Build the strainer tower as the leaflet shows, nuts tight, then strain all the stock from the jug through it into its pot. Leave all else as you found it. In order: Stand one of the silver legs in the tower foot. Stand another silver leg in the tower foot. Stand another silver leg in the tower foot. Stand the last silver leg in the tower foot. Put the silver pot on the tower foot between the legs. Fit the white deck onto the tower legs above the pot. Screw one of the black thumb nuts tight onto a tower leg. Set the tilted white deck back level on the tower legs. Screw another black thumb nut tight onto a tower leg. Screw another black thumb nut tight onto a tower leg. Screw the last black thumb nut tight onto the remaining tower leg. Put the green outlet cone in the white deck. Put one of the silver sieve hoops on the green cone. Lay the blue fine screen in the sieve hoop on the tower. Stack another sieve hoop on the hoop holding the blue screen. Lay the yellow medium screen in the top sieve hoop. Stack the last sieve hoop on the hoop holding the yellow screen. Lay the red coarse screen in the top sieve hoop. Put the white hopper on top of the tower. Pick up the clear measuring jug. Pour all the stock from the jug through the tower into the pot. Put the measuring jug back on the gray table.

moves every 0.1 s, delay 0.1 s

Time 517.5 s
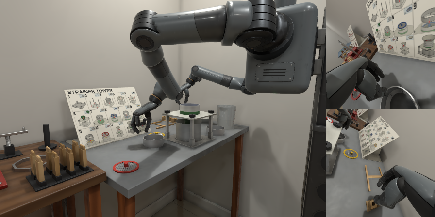C509 R530538570500600500401500489024t517527624i525567625m506566624r487540567e627510527 L476559468500600500594500533026t517474624i525432625m506433625r487460567e488466398

L501518500
L500516500500500501500
L500513500
L501508500
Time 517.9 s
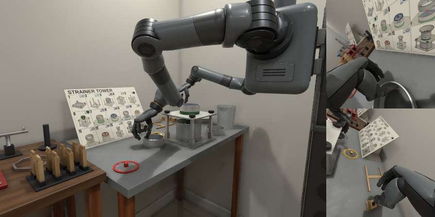C509 R530538570500600500401500489024t517527624i525567625m506566624r487540567e627510527 L477567469500600500594500533026t517474624i525432625m506433625r487460567e488471399

hold
hold
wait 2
Lt500495500i500505500m500505500
hold
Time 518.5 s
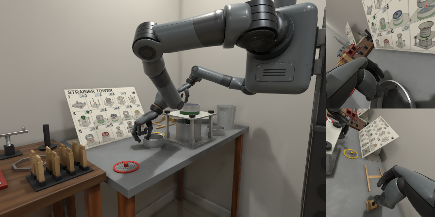C509 R530538570500600500401500489024t517527624i525567625m506566624r487540567e627510527 L477569469500600500594500533026t517474624i525432625m506433625r487460567e489473400

Lt500495500i499505500m500505500
Lt500495500i499506500m500505500
Lt500496500m500505500
Lt500495500i499506500m500505500
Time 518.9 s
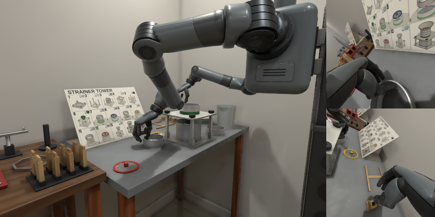C509 R530538570500600500401500489024t517527624i525567625m506566624r487540567e627510527 L477569469500600500594500533014t517469624i525438625m506438625r487460567e489473400

Lt500495500i499506500m500505500
Lt500495500i499506500m500505500
Lt500500499i500505500m500505500
Lt501495498i500504498m500503498
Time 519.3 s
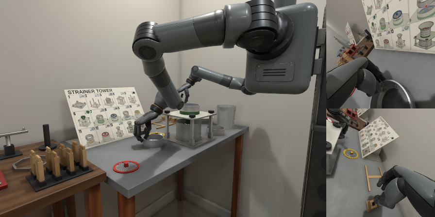C509 R530538570500600500401500489024t517527624i525567625m506566624r487540567e627510527 L477569469500600500594500533002t517463624i524445625m506445625r487460567e489473400

Lt502480492i499510495m500508495r500500498
Lt505465483i499516491m500514491r500500497
L500495500t506461478i498520490m500516490
L500486500t507463479r500500497
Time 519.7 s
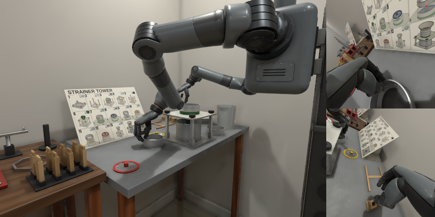C509 R530538570500600500401500489024t517527624i525567625m506566624r487540567e627510527 L477569469500600500594500533000t516460623i524447624m506447624r487460565e489473400

L500476500m500517490r500500497e498482497
L501469500500500499500i498521489
L502461501r500500497
L504455502
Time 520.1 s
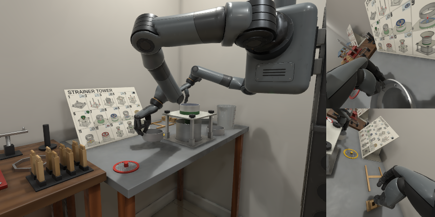C509 R530538570500600500401500489024t517527624i525567625m506566624r487540567e627510527 L477560469500600500594500533000t516459622i524447625m506447624r487460562e488467398

L507452503500503500500
L511452505500508499500r500499498e501472490
L517454507499511499500
L522456511499513500500
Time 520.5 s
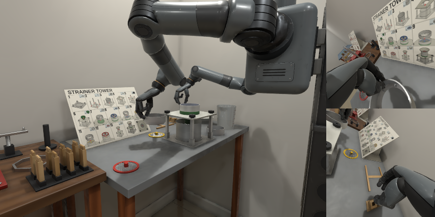C509 R530538570500600500401500489024t517527624i525567625m506566624r487540567e627510527 L480540470500600501596500527000t516460622i524447624m506448624r487460559e487456393

L528462514500513500500r500499498
L533468517500513499500
L536475520499514499500e506486515
L539481524500514499500e507489520
